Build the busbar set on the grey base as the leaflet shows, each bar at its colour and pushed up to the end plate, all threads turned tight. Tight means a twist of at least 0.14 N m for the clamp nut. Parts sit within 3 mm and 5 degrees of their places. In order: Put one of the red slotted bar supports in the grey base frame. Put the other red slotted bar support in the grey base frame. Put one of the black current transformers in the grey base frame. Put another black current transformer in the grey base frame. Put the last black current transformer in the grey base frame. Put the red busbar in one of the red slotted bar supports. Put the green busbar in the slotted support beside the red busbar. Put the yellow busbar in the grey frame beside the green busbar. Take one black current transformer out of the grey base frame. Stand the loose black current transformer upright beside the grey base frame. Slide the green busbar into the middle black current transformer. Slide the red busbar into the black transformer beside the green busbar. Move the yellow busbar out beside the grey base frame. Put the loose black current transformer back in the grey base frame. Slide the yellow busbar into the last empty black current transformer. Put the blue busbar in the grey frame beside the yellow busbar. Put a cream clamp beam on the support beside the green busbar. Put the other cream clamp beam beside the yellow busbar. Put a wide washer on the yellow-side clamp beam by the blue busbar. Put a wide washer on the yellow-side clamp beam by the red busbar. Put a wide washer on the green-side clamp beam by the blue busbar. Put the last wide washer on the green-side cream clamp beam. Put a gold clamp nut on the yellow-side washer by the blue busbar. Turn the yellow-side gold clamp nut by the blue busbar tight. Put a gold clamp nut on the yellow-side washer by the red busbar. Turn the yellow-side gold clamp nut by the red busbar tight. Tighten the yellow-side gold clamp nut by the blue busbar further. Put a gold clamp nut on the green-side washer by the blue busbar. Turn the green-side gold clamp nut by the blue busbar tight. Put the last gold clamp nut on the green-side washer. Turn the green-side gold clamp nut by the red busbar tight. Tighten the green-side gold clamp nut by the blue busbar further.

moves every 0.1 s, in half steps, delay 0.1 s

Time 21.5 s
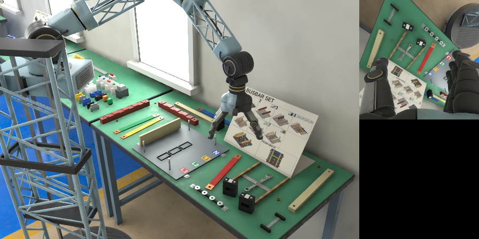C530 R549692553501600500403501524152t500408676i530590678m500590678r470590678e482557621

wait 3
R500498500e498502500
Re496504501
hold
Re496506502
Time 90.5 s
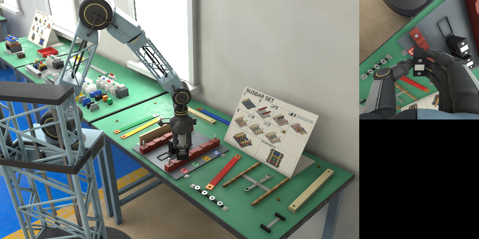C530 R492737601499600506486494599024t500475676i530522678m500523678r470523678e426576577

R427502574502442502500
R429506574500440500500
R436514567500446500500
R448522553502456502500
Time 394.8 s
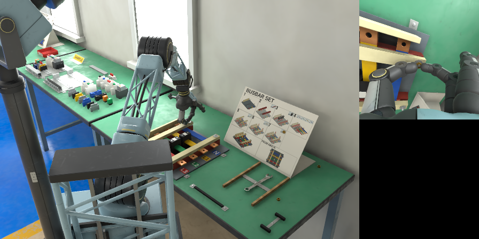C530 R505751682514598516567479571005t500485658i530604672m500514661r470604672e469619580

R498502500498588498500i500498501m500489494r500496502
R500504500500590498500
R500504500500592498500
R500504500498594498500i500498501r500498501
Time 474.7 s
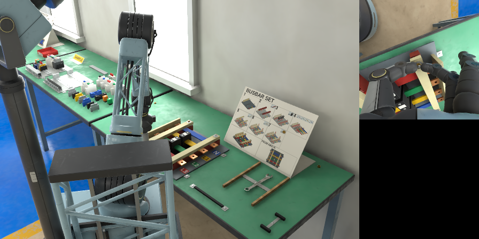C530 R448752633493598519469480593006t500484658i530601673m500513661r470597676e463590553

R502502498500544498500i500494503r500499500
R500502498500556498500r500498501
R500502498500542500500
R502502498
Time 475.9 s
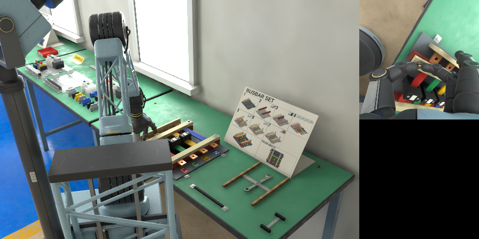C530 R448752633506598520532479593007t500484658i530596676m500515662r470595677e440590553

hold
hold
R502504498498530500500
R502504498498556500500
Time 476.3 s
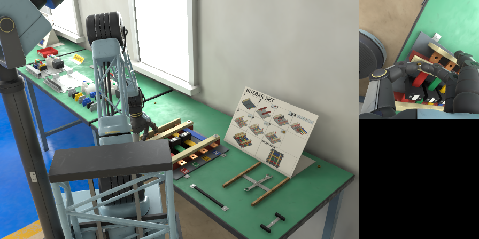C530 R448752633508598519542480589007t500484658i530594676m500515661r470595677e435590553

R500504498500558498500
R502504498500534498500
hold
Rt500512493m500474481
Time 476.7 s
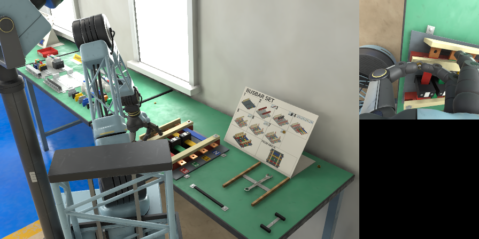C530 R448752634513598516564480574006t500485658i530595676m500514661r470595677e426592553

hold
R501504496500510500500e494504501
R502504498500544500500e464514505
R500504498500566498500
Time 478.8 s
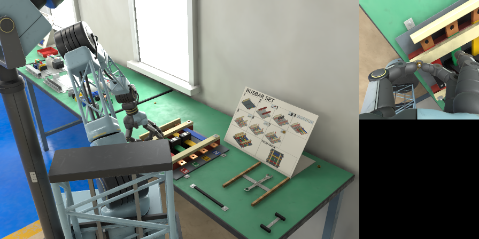C530 R448752633520598504596479518009t500483658i530595676m500515661r470595677e410599555

Rt500497500
R502498502t500497500
R509484507500494500500
R520472518500488500500i500505497r500506497
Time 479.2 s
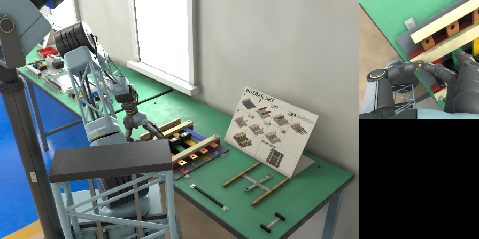C530 R448752633520598504596480518015t500480658i530595676m500519661r470595677e410599555

R543476537500474500500t500501500i500516491m500499499r500517491
R566488556498462500500i500517491m500498499r500521488
R579496566498456500500i500521487r500520486
R581494568500454500500i500515489r500513490
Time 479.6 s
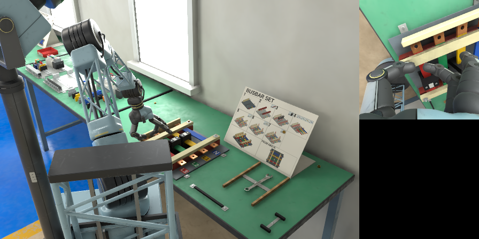C530 R459747643519598507590480539014t500480658i530610668m500518660r470613667e423598560

R579494568502454502500i500510492r500508493
R580494570502454502500i500505495r500508493
R582494570502454502500i500503497r500505496
R580492570502454502500
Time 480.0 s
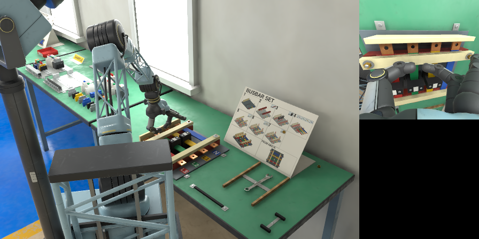C530 R476746657515598513571480568013t500480658i530623658m500517660r470623659e442601567

R582494570502454502500
R584494572502452500500
R582494570502454500500
R575494565502456502500
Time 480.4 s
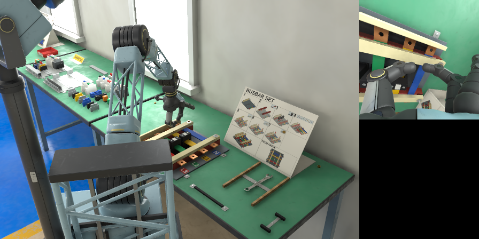C530 R493745673510598518543480588013t500480658i530624657m500517660r470625657e462608573

R559502551502466502500
R539514533502478502500
R516514516502490500500
R505508505502496500500
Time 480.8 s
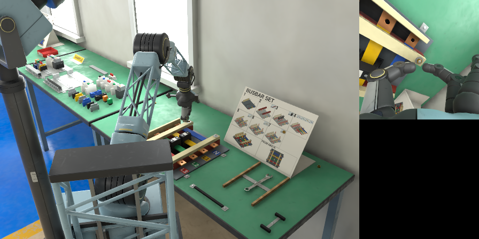C530 R504745682505598519524480595013t500480658i530624657m500517660r470625657e473614576

hold
hold
hold
hold
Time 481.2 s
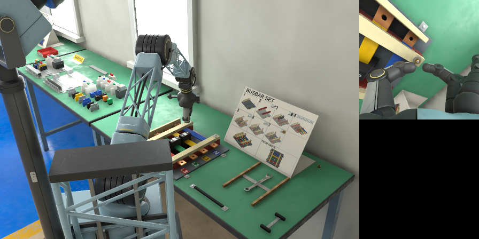C530 R505747682505598520522479595013t500480658i530624657m500517660r470625657e474615576

hold
R498508500
R498516500
R498520498500502500500
R498518498t500502500m500498500
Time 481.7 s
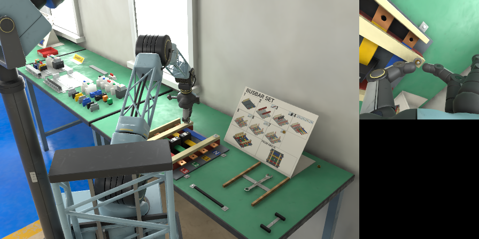C530 R505749682505598520522479595013t500480658i530624657m500517660r470625657e474616577

R498512500t500505500m500495500
R500508500m500495500
Rt500504500m500495500
R500500500500504500500t500504500m500499500
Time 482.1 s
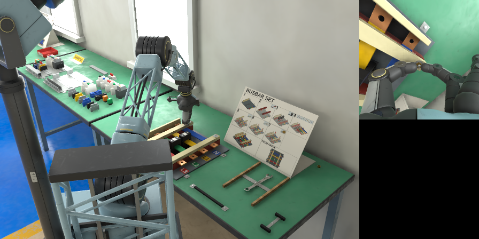C530 R504751682505598520523479595006t500484658i530624657m500514660r470625657e474617577

R500500500500526500500t500501499i500500501m500495497r500499501
R498500500500552500500t500506495i500497503m500486491r500495504
R496502501500562500500t500511492i500493506m500478486r500493506
R498500500500560500500t500513491i500493506m500476483r500493506
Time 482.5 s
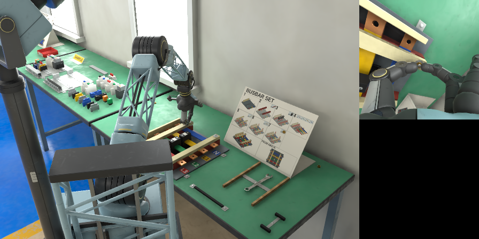C530 R505751682508598519541479589006t500484658i530624658m500514661r470623658e469618579

R498500500500538498500t500514491i500492506m500475483r500492506
R500500498500514498500i500492506r500492506
R500500498i500492506r500492506
Ri500492505r500492505
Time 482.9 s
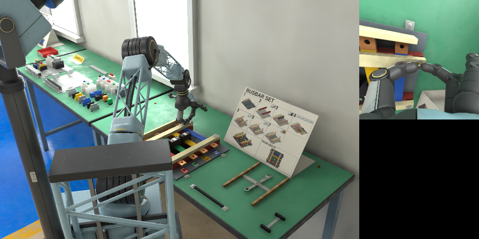C530 R504751682514598516564479574006t500485658i530614665m500514661r470614666e461619581

R500500498500506500500i500492505r500493505
R500502498500536500500i500492505r500495503
R500502500500564500500i500492505r500496502
R498502500500554500500r500500499
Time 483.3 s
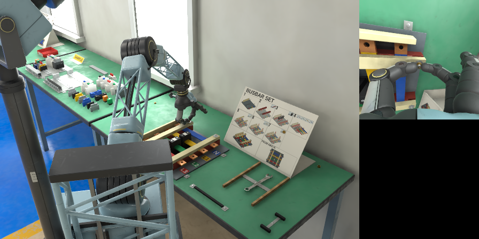C530 R504751683516598513576479562006t500485658i530604672m500515661r470605672e455622583

R498502498500524500500m500474483r500498501
Rr500496502
hold
R500502498500502500500
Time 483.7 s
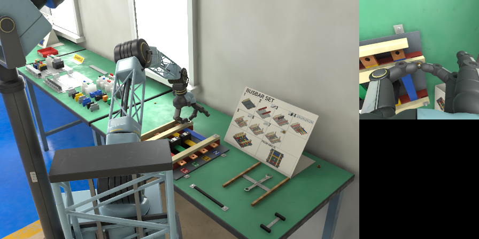C530 R504751683518598511586479547006t500485658i530599675m500515661r470602673e453623584

R500502498498530500500r500497501
R500502500498564500500
R498502500500560498500t500514491r500497501
Rm500477485r500497501
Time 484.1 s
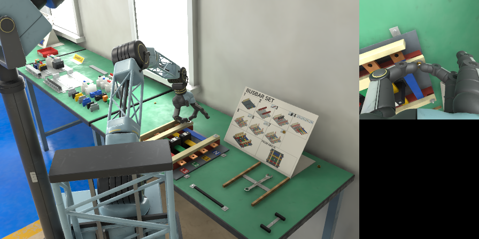C530 R504751683520598504595480522004t500485658i530599675m500512660r470597675e447628587

R500502500500506500500
hold
R500502500500502500500
R500502500500528500500
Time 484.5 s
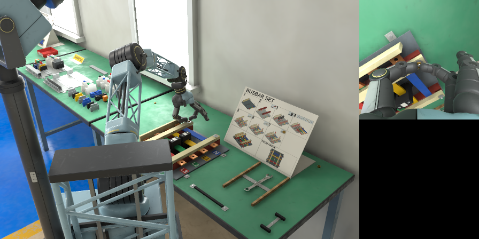C530 R504751683520598503597479515004t500485658i530599675m500512660r470595676e447629588

R500504500500562500500
R498504500500560500500
R498504500500530498500
hold
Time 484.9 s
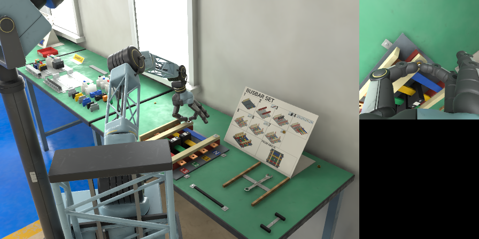C530 R505751683520598496596480482003t500485658i530599675m500512660r470595676e444635591

R498504498500500500500
Rt500512492m500478485
R498504500500502500500t500506497m500489494
R498504500500506500500t500499500m500499500
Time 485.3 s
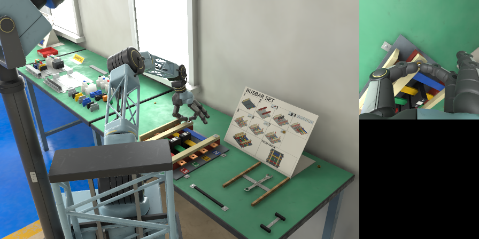C530 R505751683520598496596479481003t500486658i530599675m500512660r470595676e444635591

R498506498500482500500m500501500
R498506498500444500500
R498504498500418500500t500498500m500502501
R498502498500412500500m500502501
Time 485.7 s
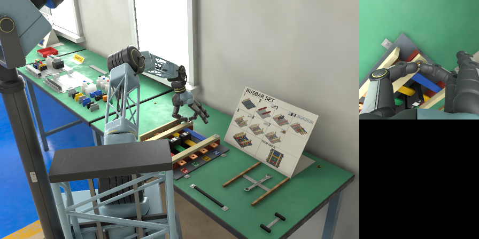C530 R504751682521598500598479497004t500485658i530599675m500513659r470595676e445632589

R500502498500412502500t500496500m500505501
R500502498500414502500m500506502
R502502498500416500500
R500500498500416500500m500505503
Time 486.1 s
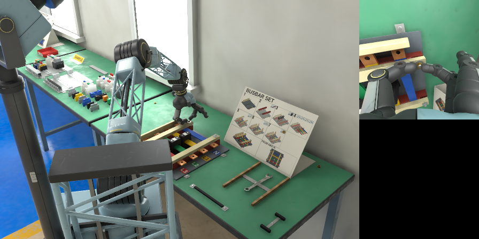C530 R504751682517598512580479556010t500482658i530599675m500515659r470595676e455622584

R502500500500418502500i500505497r500505497
R504498499500418502500i500512493m500499500r500513493
R504498501500418502500t500503501i500525482m500496499r500529481
R502498500500416502500t500505501m500493499
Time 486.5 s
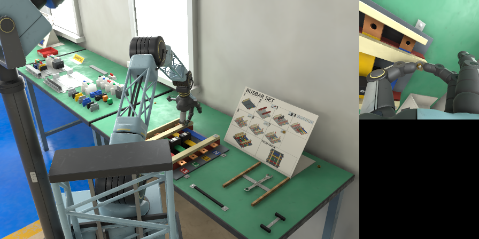C530 R504752682506598520524479595014t500481657i530607670m500519661r470604671e475618578

R502498500500416502500m500494499
R504498501500432502500t500504500m500494499
R502498502500460502500t500500499m500499499
R500500502500502502500t500505496i500497503m500491495r500497503
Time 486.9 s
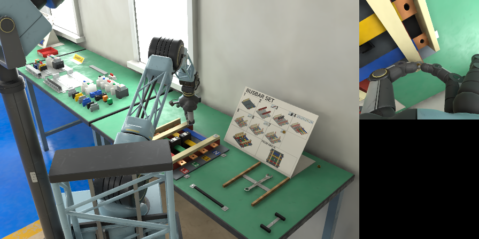C530 R504751682495598520472480594006t500484659i530624657m500513661r470624657e488620575

R500500500500548502500t500510492i500493506m500484489r500495505
R498500500500576500500t500514491m500478485r500493506
R496500501500586500500i500492506r500492506
R498500500500588500500t500515491i500492506m500476484r500492506
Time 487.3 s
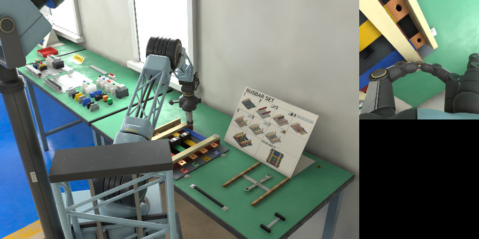C530 R504751682501598520507479598007t500484658i530618662m500514661r470619662e477618577

R498502500500586498500i500492506r500492506
R498502500500582498500i500492505m500475483r500492505
R498500500500556498500i500492505r500492505
Ri500492505r500492505
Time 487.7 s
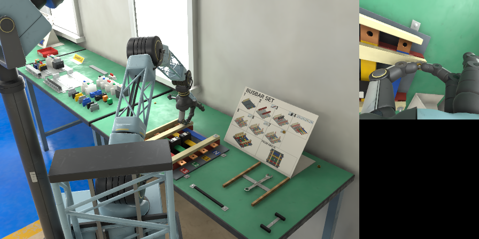C530 R504751683511598517557479580006t500484658i530610669m500514661r470610668e464619581

Rt500513492i500492505r500492505
hold
R502502498500504500500
R502502498500532500500
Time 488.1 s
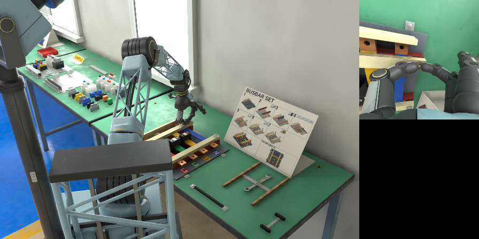C530 R504751683513598516564479574006t500485658i530600674m500514661r470601674e460620582

R500502498500564500500
R498502498498556498500
R498502496498526498500
R499502496
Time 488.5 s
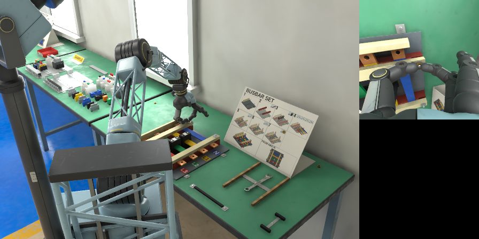C530 R504751683518598511584479550005t500485658i530599675m500514661r470599675e453623584

R499502496500502500500
hold
R499502496500528500500
R500502498500564500500
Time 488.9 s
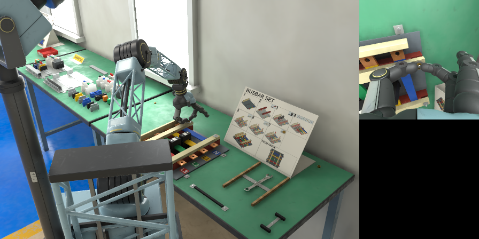C530 R504751683518598510586479546005t500485658i530599675m500514661r470599675e452624585

R500504498500562500500
R498504496500532500500
Rm500475481r500499500
hold
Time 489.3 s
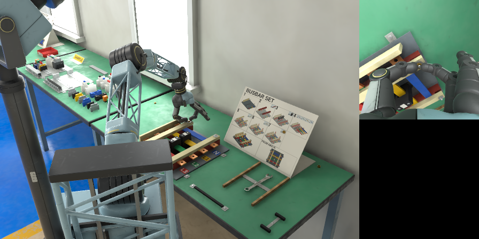C530 R504751683520598504597479516005t500485658i530599675m500514662r470599675e447629588

hold
R499504496498524500500r500497501
R499504496498560500500
R498504498500564498500
R498504498500536498500
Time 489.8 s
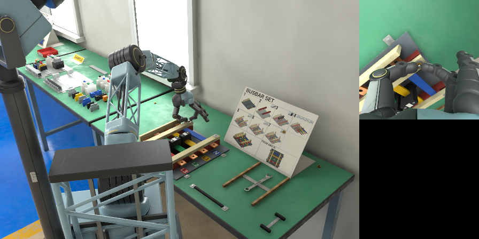C530 R504751683520598498597480490006t500485658i530599675m500515662r470596676e444634590

hold
hold
R500504498500538500500
R500504498500572500500t500512493m500473480r500499500
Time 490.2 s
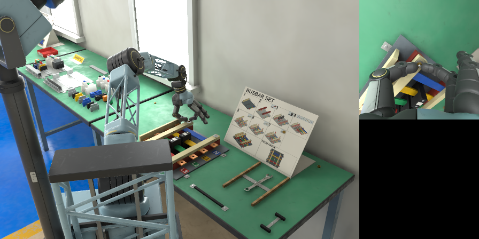C530 R504751683520598496596479479007t500485658i530599675m500515662r470596676e444637592

R500504500500556500500
R500504500500522500500
hold
hold
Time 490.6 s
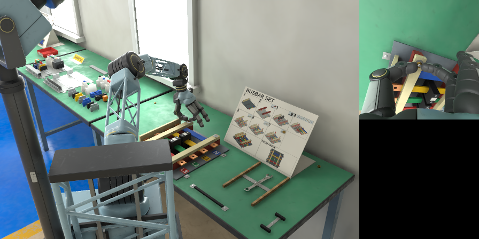C530 R504751683518598490584480450006t500485658i530599675m500515661r470594676e444641593

R500504500498540500500
R500504502498572500500
R500504502498554498500
R498502500500520498500
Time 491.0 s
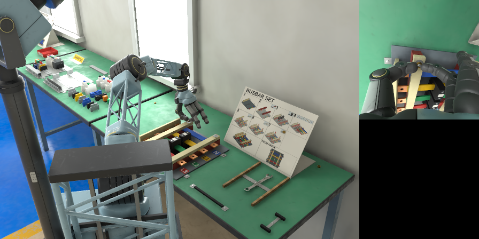C530 R505751683514598485568480430005t500485658i530599675m500514661r470594676e445645595

R498502500500504500500
hold
Rt500509495m500480486
R498500500500498500500t500503498m500493496
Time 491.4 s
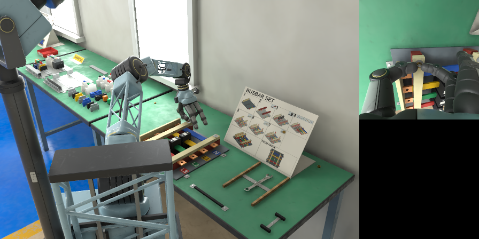C530 R505751683513598484562480424006t500485658i530599675m500514661r470594676e446647596

R498498500500496500500t500499500m500500501
Rm500501500
Rt500498500
Rm500502499
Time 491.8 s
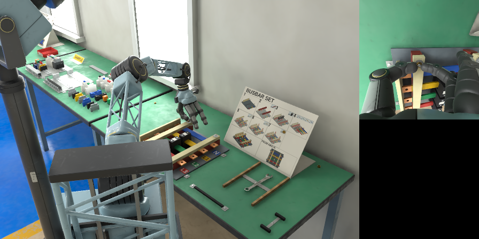C530 R504751683513598485564480426006t500484658i530599675m500514662r470594676e446646595

Rt500496500m500504499
Rt500497500i500502499m500503500r500502499
Ri500513492r500514493
R502498498i500515491m500501500r500520489
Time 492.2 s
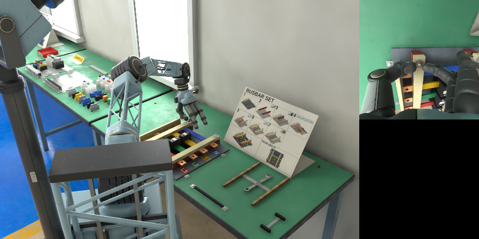C530 R504751683513598485563480425013t500481658i530599675m500518661r470595676e446646596

R507482493i500514491m500500499r500517490
R516468484500502500500i500511492r500515489
R538466465500504500500i500510492r500511491
R559476444500508500500i500505495r500509493
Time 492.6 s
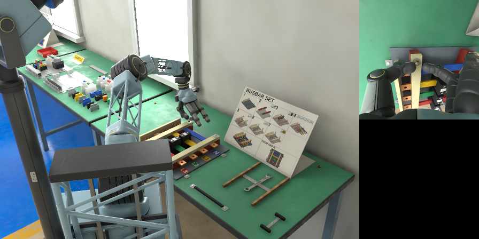C530 R506748681513598485563480425014t500481658i530616664m500518660r470615664e446643594

R574480432500510500500i500505495
R577478427498508500500
R577478427498508500500
R575478426500506500500
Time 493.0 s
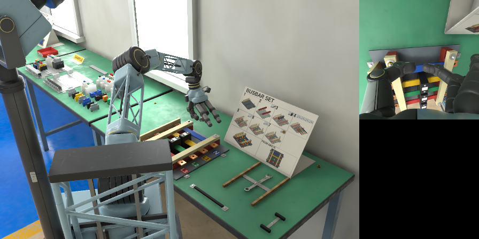C530 R522742665512598484558480421014t500480658i530624657m500518660r470625657e452631589

R575478426
R573480424498498498500
R571482422498492498500
R568482419500486500500
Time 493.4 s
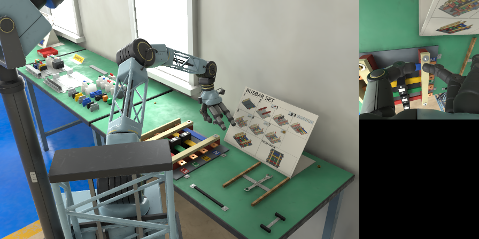C530 R536739651512598484557480420014t500480658i530624657m500518660r470625657e456624585

R568482417500482500500
R568484417498478500500
R564486417498472500500
R563486413500466498500
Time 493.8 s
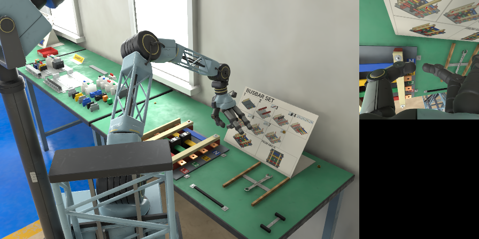C530 R553735631514598485569480431014t500480658i530624657m500518660r470625657e465612575

R561488409500460498500
R559492410500456500500
R559494410500452500500
R559496410500450500500
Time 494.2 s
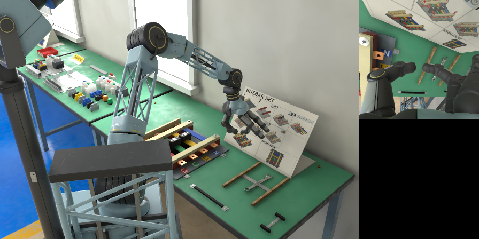C530 R564733614518598490585480451014t500480658i530624657m500518660r470625657e471604567

R557500412500446500500
R557502414500446500500
R554504418500450500500
R549504427500454500500
